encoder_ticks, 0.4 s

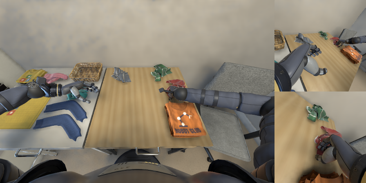R joints 69 53 -101 109 24 -66 95, 537 -245 818, 6 -1 -100, 96 -26 6, 23, tips 15 28 125, 21 66 125, 4 66 125, -13 64 122, -28 67 109. L joints 68 86 -88 113 148 -37 -16, 423 240 992, -27 -77 -58, -94 33 0, 62, tips 15 -8 124, 21 -85 125, 4 -85 125, -12 -86 122, -28 -88 109. Torso joints 703. Base. Head 0 52. Camera 124 1 1408, 62 0 -79, 0 -100 0
2837,2647,900,3291,2323,1302,3124,23,15,28,125,21,66,125,4,66,125,-13,64,122,-28,67,109,2823,3027,1049,3329,3735,1629,1868,62,15,-8,124,21,-85,125,4,-85,125,-12,-86,122,-28,-88,109,703,0,0,2048,2049,2640

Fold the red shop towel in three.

2837,2642,901,3271,2333,1314,3114,8,15,36,125,21,60,126,4,58,126,-13,55,122,-27,58,109,2824,3025,1049,3327,3734,1628,1870,63,15,-8,124,21,-85,125,4,-86,125,-12,-86,122,-28,-88,109,703,0,0,2048,2047,2640
